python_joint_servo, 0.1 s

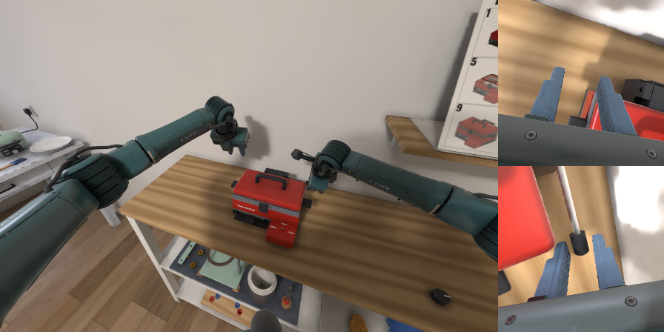R joints 72 34 -78 85 -129 71 -21, 624 -172 99, 52 0 -85, 82 -27 50, 25. L joints 80 16 -70 61 -121 74 30, 684 92 176, 49 -12 -87, -21 -98 2, 36. Torso joints 438. Base. Head 4 36. Camera 117 6 522, 81 6 -58, 7 -100 0
right.servo_j([1.264, 0.598, -1.355, 1.491, -2.257, 1.246, -0.368])
right.gripper.move(0.025)
left.servo_j([1.396, 0.288, -1.213, 1.072, -2.115, 1.289, 0.529])
left.gripper.move(0.036)
torso.move(0.438)
base.move(0.000, 0.000, 0.000)
head.move(0.073, 0.621)

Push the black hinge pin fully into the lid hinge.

right.servo_j([1.268, 0.607, -1.352, 1.511, -2.254, 1.257, -0.363])
left.servo_j([1.396, 0.288, -1.213, 1.073, -2.115, 1.290, 0.530])
head.move(0.073, 0.624)
